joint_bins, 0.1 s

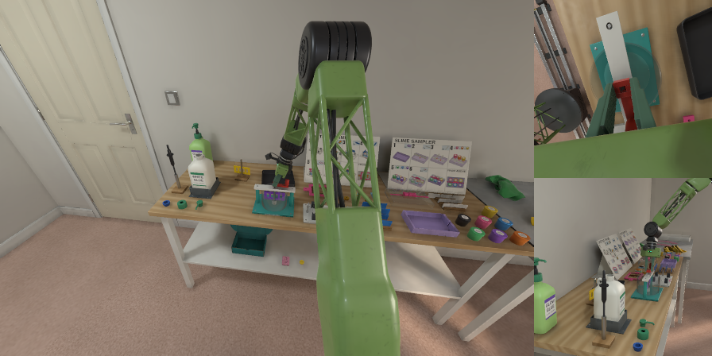R joints 8 35 106 29 39 -101, 835 -33 137, 10 29 -95, 94 -34 0, 23. Torso joints 536. Base. Head -12 33. Camera 27 176 718, 82 -17 -54, -21 -98 0

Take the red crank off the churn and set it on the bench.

127 126 127 126 131 131 0 128 128 128 128 128 128
